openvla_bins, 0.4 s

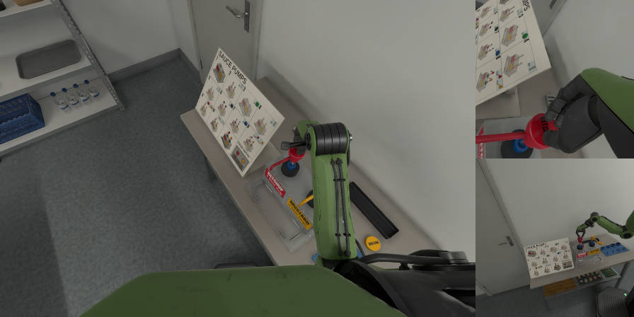R 188 -33 694, 4 50 87, 10 -86 49, 12, tips 15 33 124, 24 60 126, 6 60 125, -10 40 66. Base. Camera 878, 0 -50 -87

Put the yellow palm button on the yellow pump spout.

135 126 124 128 131 137 98 128 116 128 128 141 127 128 141 128 128 128 128 128 128 128
